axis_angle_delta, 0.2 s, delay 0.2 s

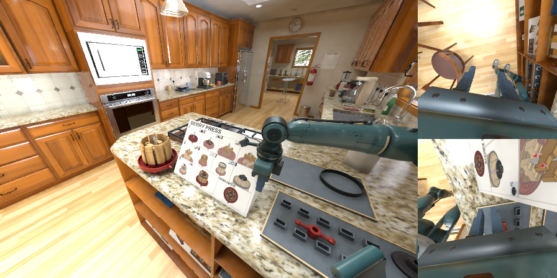R 383 -300 162, 0 0 -100, 60 -80 0, 16. L 377 425 270, -1 1 -100, 15 -99 -2, 52. Base. Camera 116 -28 525, 83 -28 -48, -31 -95 0

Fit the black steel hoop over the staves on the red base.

right position: -0.8 -6.0 0.1
left position: 0.0 -0.1 0.0
base: 0.0 0.0 0.0
